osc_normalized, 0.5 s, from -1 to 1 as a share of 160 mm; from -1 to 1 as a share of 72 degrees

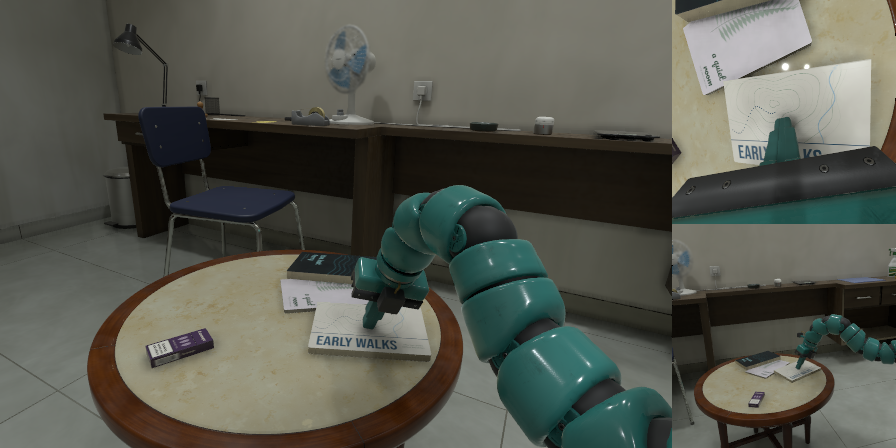R 765 -72 492, 40 13 -91, -19 -96 -22, 0. Camera 220 160 852, 91 -28 -30, -28 -96 3

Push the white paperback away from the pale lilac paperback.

[-0.101, -0.056, -0.012, 0.000, 0.011, 0.033, 1.00]
